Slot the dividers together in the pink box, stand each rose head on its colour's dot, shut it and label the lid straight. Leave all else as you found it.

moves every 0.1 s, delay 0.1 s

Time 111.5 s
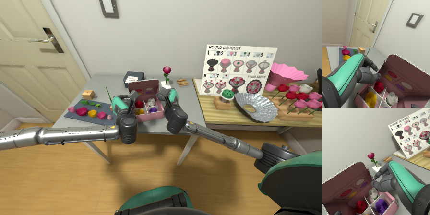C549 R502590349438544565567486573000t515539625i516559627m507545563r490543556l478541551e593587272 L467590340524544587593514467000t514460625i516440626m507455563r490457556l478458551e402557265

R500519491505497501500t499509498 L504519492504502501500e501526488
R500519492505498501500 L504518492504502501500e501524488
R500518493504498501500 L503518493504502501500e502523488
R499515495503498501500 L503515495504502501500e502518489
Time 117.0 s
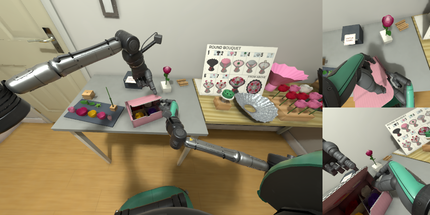C549 R503599345436536568566480573000t516539625i516555626m507544568r490541561l478540555e596588265 L494581350543584466523454414057t515503625i515404625m507457574r490460566l479461559e422538280

hold
L499500500
hold
hold
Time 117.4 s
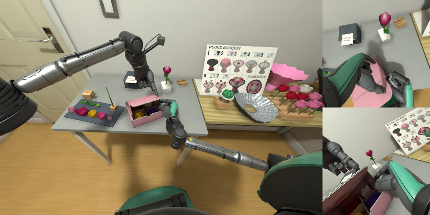C549 R503599345436536568566480573000t516539625i516555626m507544568r490541561l478540555e596588265 L495582349541584464522453415057t515503625i515404625m507457574r490460566l479461559e424538281

hold
L499500497500496500500
L498501494500492500500
L497502491500489500500
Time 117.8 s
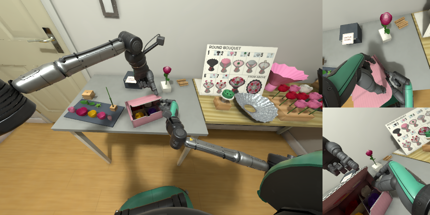C549 R503599345436536568566480573000t516539625i516555626m507544568r490541561l478540555e596588265 L494582348543584467527453416057t515503625i515404625m507457574r490460566l479461559e422539280

L497502490500488500500
L497501491500490500500
L498501494499493500500
hold
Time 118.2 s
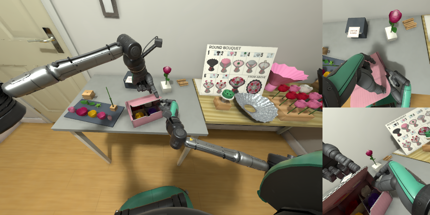C549 R503599345436536568566480573000t516539625i516556626m507544568r490541561l478540555e596588265 L493583345548584473538453421057t515503625i515404625m507457574r490460566l479461559e418539279

L500500499
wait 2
Lt501500499
Rt499507497i501492497m500500501 L501500500501500500500
Rt500511496i502488495m499500500r500501499 L502503498502500501500
Rt500516494i503484493m500500498r500501498l500501498 L504506495504499502500t500501500
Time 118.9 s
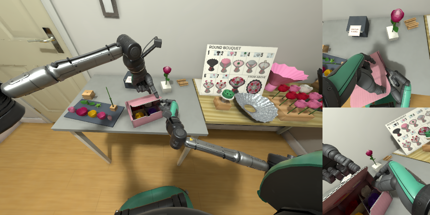C549 R503599345436536568566480573000t516540625i516555626m507544569r490541561l478540555e596588265 L493583345548584473539452421057t515502624i515404625m507457574r490460566l479461559e418539279

Rm500500497r500500497 L504507493509499504500e494496498
Rm500500497r500501497l501501498 L504507492514500507500
Rm500500497r500501497l500501498 L503507493517500509500t498498501
L503508494518500509500t498496501
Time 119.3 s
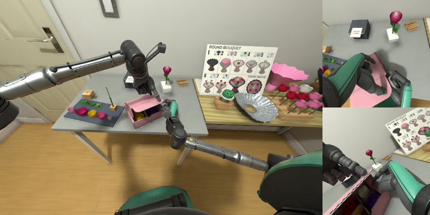C549 R503599345436536568566481573000t515540625i517554625m506544566r490541558l478541553e596588265 L495586343543589483542464417060t517505624i515404625m507457574r490460566l479461559e416538278

R500499500 L502509496518500509500
Rt501516494i501487495m500501498r499501499l500500499 L500510498517500508500t497494501
L499511499514500507500t496492501
L499512499511500506500t496489502
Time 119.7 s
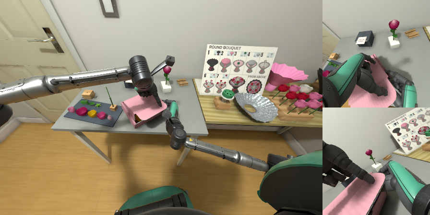C549 R503600345436536568566480573000t514540625i517553625m507544564r490543557l478542551e596588265 L495587342533594505544490411064t517510623i515404625m507457574r490460566l479461559e415537277

L500511499507500505500t495486502
Lt494483502
L500512499503500503500t494481502
Lt493481502
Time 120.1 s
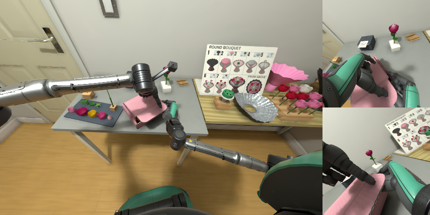C549 R503601345435534568566479572000t513541624i516555626m506545563r490543556l478542551e596589265 L495588343530595512544498410065t518510623i515404625m507457574r490460566l479461559e415537277

Lt493480502
Rt503512496i502489496 L498511501503499503500t493480501
Rt501504499i501496499 L498509501500499502500t493479501
R500494499t500499500i500501500 L498506500497499500500t493478501
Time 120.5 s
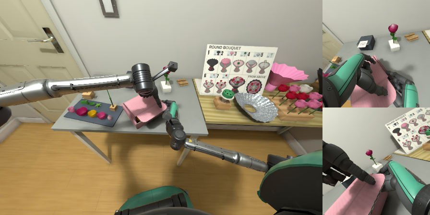C549 R503601345435534568566479572000t512541624i516555626m506545563r490543556l478542551e596589265 L496588342530595512544497410063t517508623i515404625m507457574r490460566l479461559e415537277

R501497499498500499500i500501500 L498502501496499499500t494480501e501498500
R502503498500500500500t501499500i500502500 L500497500496499498500t497491500
R506502494t501499500i500502500 L500496500498500499500t499499500
R510499489t501494499i499505499m500500502r500499501l500499501 Lt503510500
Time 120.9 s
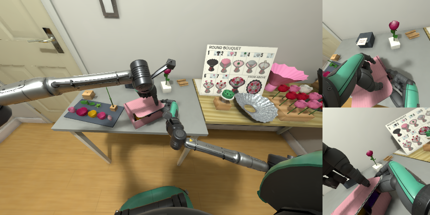C549 R503600345435533568566479572000t512538625i516557626m506545563r490543556l478542551e596588265 L495588342532595505544490411041t510487625i515404625m507457574r490460566l479461559e415537277

R513494486t502493499r500500503l500500503e516490496 Lt505514500
R514494485t502495500m500499507r500498506l500499504 Lt505515499
R513494487m500497506r500499503l502497504 Lt503510499
R510495490t501500500m500499507r501497504l501498505
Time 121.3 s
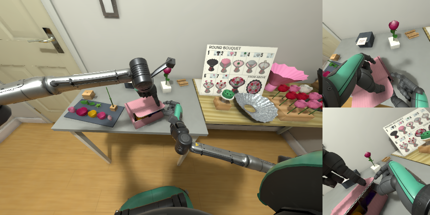C549 R508598340435534568566479572006t514532624i515561625m507545566r490542559l477541554e602585263 L495588342532594505544489411054t514499625i515404625m507457574r490460566l479461559e415537277

R505497494m500500505r501498504 Lt500501500
Rr500499503
Rr500500502l501500502 Lt499499500
R500500500
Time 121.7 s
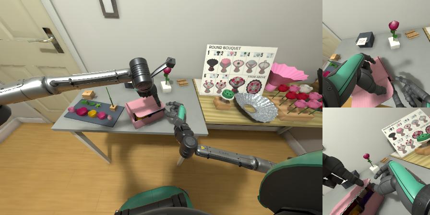C549 R511597337435534568566479572006t515532624i515562625m507543573r490539564l478539559e605583261 L495588342532594505544490411058t516504624i515404625m507457574r490460566l479461559e415537277

Rt500496500i500504500r500501501
R503499501499497498500t500490500i500510500
R506499502497493496500t500485500i500514500m500500501
R509497505496489494500t500483500i499517500
R511497508495486492500t500482500i499517500
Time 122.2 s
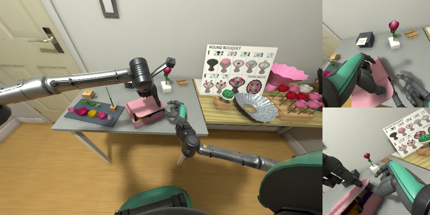C549 R512597338433538563560479577023t515520624i515574625m507543574r490540566l479539560e610577262 L495588342532594505544490411058t515503624i515404625m507457574r490460566l479461559e415537277

R511496512495484491500t500482500i500518500
R510496514495483491500t500482500i500517500
R508497515495483490500t500485500i500513500
R506497515495483490500i500508500 Lt500500501
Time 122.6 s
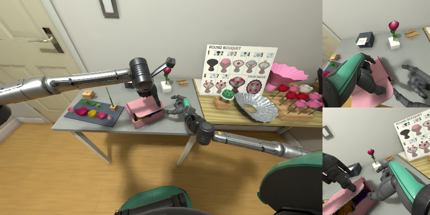C549 R515596342427549547542478588053t515500624i515594625m507543574r490540566l479539560e616565264 L495588342532594505544490411058t515503624i515404625m507457574r490460566l479461559e415537277

R503497514495484490500
R501497514495484491500
R500498514494484491500
R499498516495484490500
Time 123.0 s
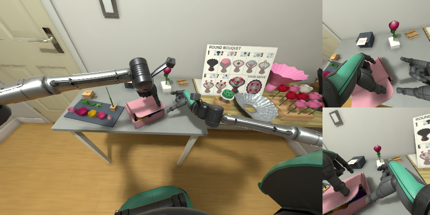C549 R516595347426563523514481597065t515491624i515600625m507543574r490540566l479539560e619553269 L495588342532594505544490411057t515503625i515404625m507457574r490460566l479461559e415537277

R497498516495484490500
R494499517495483491500 Lt500500499
R492500519495483491500
R489500520496483491500
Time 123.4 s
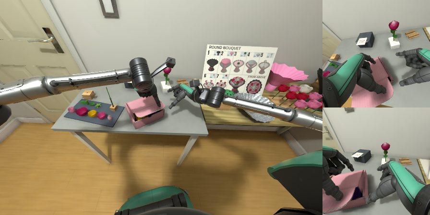C549 R515596353431573504493487599065t515491624i515600625m507543574r490540566l479539560e617550275 L495588342532595505544490411057t515503625i515404625m507457574r490460566l479461559e415537277

R485501520496483490500e477498531
R481502519496483490500
R478503516496483490500
R477505513495483490500
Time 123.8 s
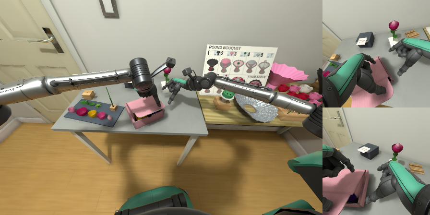C549 R509597361445581482465497594065t515491624i515600625m507543574r490540566l479539560e604550290 L495588342532595505544490411057t515503624i515404625m507457574r490460566l479461559e415537277

R476506511496484490500
R476507508496484490500
R478507505497486490500
R482507503497488491500
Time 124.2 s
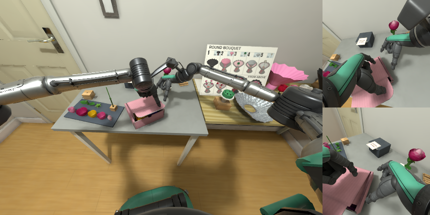C549 R500600364463586465445510583065t515491624i515600625m507543574r490540566l479539560e589552301 L495588342532595505544490411057t515503624i515404625m507457574r490460566l479461559e415537277

R488506500498492493500
R493504499499495496500
R497502499500498498500
R500501499500499499500
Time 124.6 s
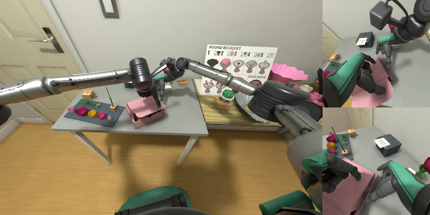C549 R496602364473588460438517577065t515491624i515600625m507543574r490540566l479539560e582552304 L495588342532594505544490411057t515503624i515404625m507457574r490460566l479461559e415537277

hold
hold
R499502497
R498505493
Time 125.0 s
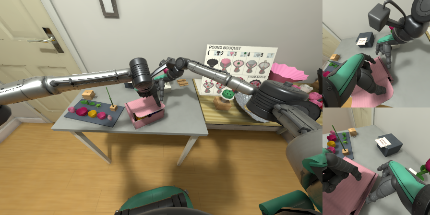C549 R496602364475588459437517576065t515491624i515600625m507543574r490540566l479539560e582552304 L495588342532594505544490411057t515503624i515404625m507457574r490460566l479461559e415537277

R497508491
R498508492
R499508495
R500509498 L501500499499499500500t500500501
